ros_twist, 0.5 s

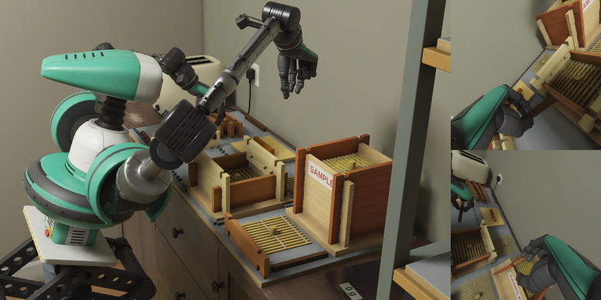R 497 -248 379, -1 0 -100, 82 57 0, 31, tips 15 24 124, 24 70 125, 6 69 125, -10 40 66, -21 39 59. L 449 108 170, 0 0 -100, -96 29 0, 8, tips 15 -35 124, 22 -58 126, 5 -57 125, -10 -40 66, -22 -39 59. Base. Camera -234 -1419 842, 39 82 -41, 90 -43 0

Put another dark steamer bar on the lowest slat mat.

right_twist: {linear: {x: 0.000, y: 0.000, z: 0.000}, angular: {x: 0.00, y: 0.00, z: 0.00}}
right_gripper: {position: 0.031}
right_thumb: {thumb_x: 0.000, thumb_y: 0.000, thumb_z: 0.000}
right_index: {index_x: 0.000, index_y: 0.000, index_z: 0.000}
right_middle: {middle_x: 0.000, middle_y: 0.000, middle_z: 0.000}
right_ring: {ring_x: 0.000, ring_y: 0.000, ring_z: 0.000}
right_little: {little_x: 0.000, little_y: 0.000, little_z: 0.000}
left_twist: {linear: {x: 0.002, y: -0.172, z: 0.032}, angular: {x: 0.01, y: 0.00, z: -0.74}}
left_gripper: {position: 0.000}
left_thumb: {thumb_x: 0.000, thumb_y: 0.000, thumb_z: 0.000}
left_index: {index_x: 0.000, index_y: 0.000, index_z: 0.000}
left_middle: {middle_x: 0.000, middle_y: 0.000, middle_z: 0.000}
left_ring: {ring_x: 0.000, ring_y: 0.000, ring_z: 0.000}
left_little: {little_x: 0.000, little_y: 0.000, little_z: 0.000}
cmd_vel: {linear: {x: 0.000, y: 0.000}, angular: {z: 0.000}}
